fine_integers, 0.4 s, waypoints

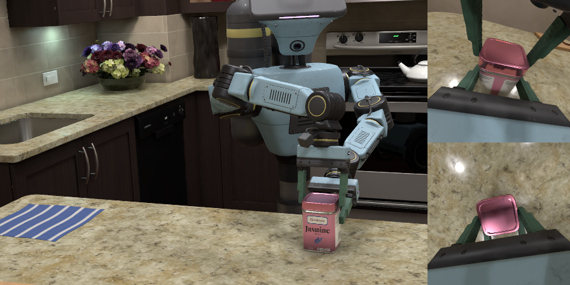R 628 -292 112, 15 -16 -98, -74 -67 -1, 81. L 619 -281 68, 64 -70 -32, -74 -68 0, 73. Camera 1868 -1074 585, -90 38 -22, 40 92 -5
62815,-29172,11157,27804,-12312,3143,8078,61882,-28141,6843,20403,-8958,14667,7326

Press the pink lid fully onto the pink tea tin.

62811,-29205,11256,27726,-12283,3088,10478,61866,-28180,6844,20413,-8954,14654,10026
